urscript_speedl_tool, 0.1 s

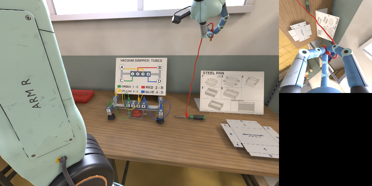R 258 28 507, 54 68 50, 44 -73 51, 8, tips 0 -9 144, 13 4 146, -12 5 145. Base. Camera 578, -1 47 88, 100 3 0

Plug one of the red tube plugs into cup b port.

speedl(in_tool([-0.150, -0.020, 0.052, 0.00, 0.00, 0.00]), a=5)
rq_move(255)
set_thumb([0.000, 0.000, 0.000])
set_index([0.000, 0.000, 0.000])
set_middle([0.000, 0.000, 0.000])
set_base([0.000, 0.000, 0.00])
